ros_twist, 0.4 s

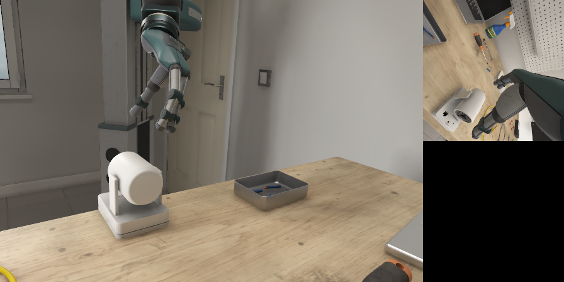R 255 -664 168, -29 -32 -90, 73 -68 0, 96, tips 15 -12 123, 21 106 124, 4 106 125. Camera 426 -1096 255, -16 95 -26, 98 18 6

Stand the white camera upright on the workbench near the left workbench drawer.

twist: {linear: {x: 0.005, y: -0.011, z: -0.022}, angular: {x: 0.01, y: -0.01, z: -0.01}}
gripper: {position: 0.096}
thumb: {thumb_x: 0.000, thumb_y: 0.000, thumb_z: 0.000}
index: {index_x: 0.000, index_y: 0.000, index_z: 0.000}
middle: {middle_x: 0.000, middle_y: 0.000, middle_z: 0.000}
